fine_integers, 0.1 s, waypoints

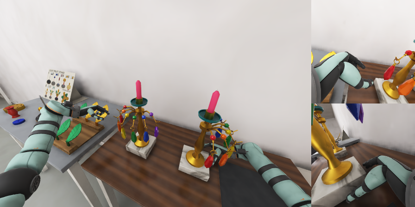R 554 -311 21, -26 84 -48, 96 30 0, 81, tips 13 -11 103, 18 87 105, 3 89 105. L 710 216 189, -22 -84 -49, -97 25 0, 23, tips 13 -15 104, 13 -64 106, 6 -37 62. Base. Head -5 14. Camera 228 -9 521, 87 -9 -48, -9 -100 2
55383,-31052,2124,-12881,-17428,-7583,8060,1297,-1062,10323,1791,8675,10503,346,8931,10502,71047,21566,18920,13330,-17255,7803,2282,1273,-1464,10445,1274,-6356,10569,563,-3655,6238,0,0,0,-922,2393

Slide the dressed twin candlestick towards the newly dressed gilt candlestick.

54984,-30141,1939,-12907,-17453,-7551,8017,1319,-1016,10303,1800,8924,10403,350,8949,10499,71054,21564,18916,13284,-17234,7895,2342,1258,-1477,10445,1278,-6363,10567,564,-3657,6250,2,19,5,-897,2400
